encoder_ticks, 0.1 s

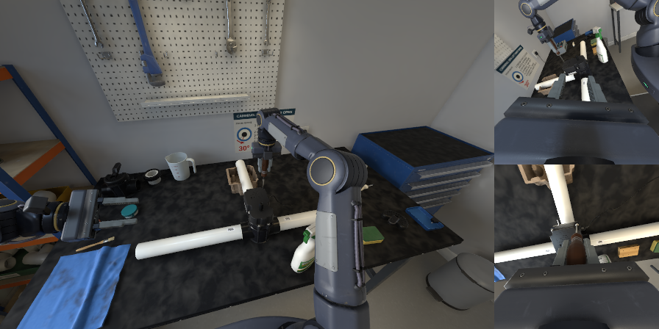R joints -5 43 4 50 -22 90 -164, 601 -221 287, 0 1 -100, -13 -99 -1, 27. L joints 56 10 35 100 46 87 36, 404 210 374, 14 -94 -30, -88 3 -48, 42. Torso joints 577. Base. Camera 58 -19 745, 78 -18 -61, -23 -97 0
1993,2534,2096,2614,1793,3074,180,27,2685,2156,2448,3187,2573,3034,2458,42,577,0,0,2048

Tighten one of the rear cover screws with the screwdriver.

1980,2534,2060,2628,1815,3053,377,0,2684,2158,2448,3186,2572,3033,2460,42,577,0,0,2048
